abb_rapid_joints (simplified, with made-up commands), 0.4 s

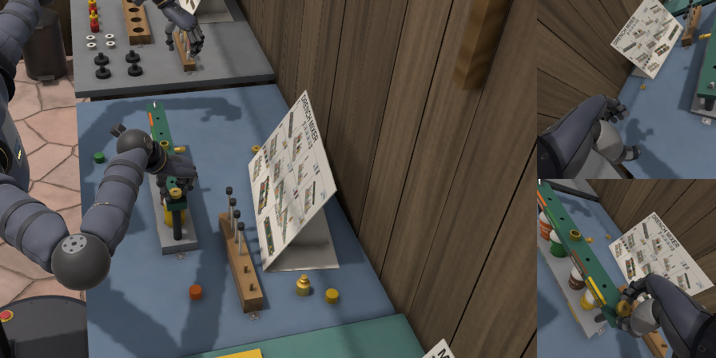R joints 98 60 -92 130 -111 65 -129, 464 -155 185, 0 2 -100, 91 42 0, 27, tips 14 24 124, 24 66 126, 6 66 125, -10 43 56, -22 42 51. L joints 122 64 -118 77 123 -63 -34, 588 405 252, -1 0 -100, -77 64 1, 58, tips 15 -10 124, 21 -83 126, 4 -83 126, -13 -83 122, -27 -85 109. Torso joints 665. Base. Camera 315 -1221 1129, 26 72 -64, 96 -29 5
T_ROB_R: MoveAbsJ [97.9,59.7,-91.8,129.7,-111.1,65.3,-129.0], v10, fine, tool0;
T_ROB_R: g_MoveTo 26.6;
T_ROB_R: Set_thumb [14.3,24.3,124.4];
T_ROB_R: Set_index [23.8,66.2,126.1];
T_ROB_R: Set_middle [6.4,65.6,124.8];
T_ROB_R: Set_ring [-9.9,43.1,56.0];
T_ROB_R: Set_little [-21.9,41.8,50.6];
T_ROB_L: MoveAbsJ [121.9,64.3,-118.2,76.6,122.6,-62.8,-34.4], v10, fine, tool0;
T_ROB_L: g_MoveTo 58.0;
T_ROB_L: Set_thumb [15.1,-10.2,124.5];
T_ROB_L: Set_index [20.6,-83.2,125.8];
T_ROB_L: Set_middle [4.1,-83.2,125.6];
T_ROB_L: Set_ring [-12.6,-83.4,121.8];
T_ROB_L: Set_little [-27.3,-85.4,109.4];
Set_torso [665.1];
Set_base [0.0,0.0,0.0];

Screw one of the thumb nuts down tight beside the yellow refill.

T_ROB_R: MoveAbsJ [96.1,67.5,-90.2,124.4,-93.8,56.9,-165.4], v100, fine, tool0;
T_ROB_R: g_MoveTo 47.2;
T_ROB_R: Set_thumb [14.4,16.1,124.5];
T_ROB_R: Set_index [23.8,78.1,125.1];
T_ROB_R: Set_middle [6.4,77.4,124.9];
T_ROB_R: Set_ring [-9.9,40.7,62.2];
T_ROB_R: Set_little [-21.5,39.8,56.6];
T_ROB_L: MoveAbsJ [122.1,64.4,-118.2,76.9,122.4,-62.8,-34.2], v10, fine, tool0;
T_ROB_L: g_MoveTo 58.4;
T_ROB_L: Set_thumb [15.4,-10.1,124.5];
T_ROB_L: Set_index [20.6,-83.3,125.8];
T_ROB_L: Set_middle [4.1,-83.8,125.6];
T_ROB_L: Set_ring [-12.5,-84.1,121.9];
T_ROB_L: Set_little [-27.4,-85.6,109.3];
